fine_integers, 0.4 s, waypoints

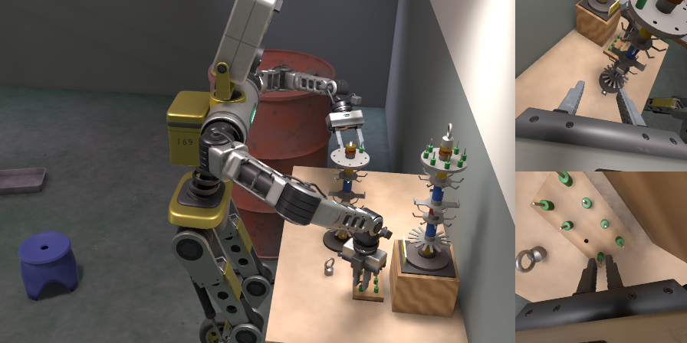R 451 -246 48, 0 0 -100, 87 -49 0, 16. L 405 158 248, 29 -67 -68, -92 -39 0, 56. Base. Camera 339 -1601 1205, -11 85 -52, 99 14 1
45085,-24585,4771,-27142,-15794,-32,1628,40541,15819,24764,21164,-14027,9175,5644,0,0,0

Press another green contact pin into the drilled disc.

45076,-24604,4790,-27147,-15786,-29,28,40541,15836,24777,21165,-14026,9173,5644,-17,3,-3
